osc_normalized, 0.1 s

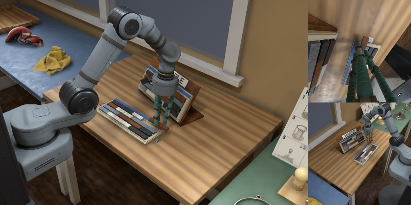R 520 -135 56, -14 -1 -99, -48 -88 8, 29. Base. Camera -255 -853 875, 59 57 -57, 70 -71 1

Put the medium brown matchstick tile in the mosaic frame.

[-0.003, 0.058, -0.021, 0.003, 0.012, 0.002, 0.70, 0.000, 0.000, 0.000]
